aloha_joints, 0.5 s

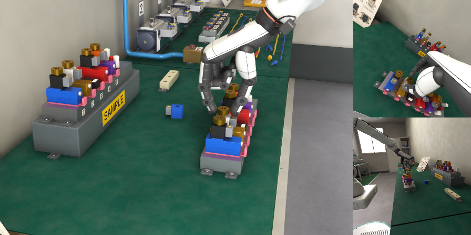R joints -32 -9 127 -43 38 45, 501 224 119, 0 1 -100, 100 2 0, 14, tips 20 42 177, 24 91 179, 10 63 100, -14 58 88, -31 57 79. Torso joints 396. Base. Camera 350 1157 517, 24 -88 -41, -96 -27 2
[-0.562, -0.152, 2.218, -0.747, 0.669, 0.779, 0.10, 0.020, 0.042, 0.177, 0.024, 0.091, 0.179, 0.010, 0.063, 0.100, -0.014, 0.058, 0.088, -0.031, 0.057, 0.079, 0.396, 0.000, 0.000, 0.000]

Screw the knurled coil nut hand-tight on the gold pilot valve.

[-0.561, -0.151, 2.219, -0.746, 0.667, 0.779, 0.00, 0.009, 0.059, 0.176, 0.036, 0.074, 0.176, 0.009, 0.063, 0.100, -0.014, 0.058, 0.088, -0.030, 0.058, 0.079, 0.396, 0.000, 0.000, 0.000]
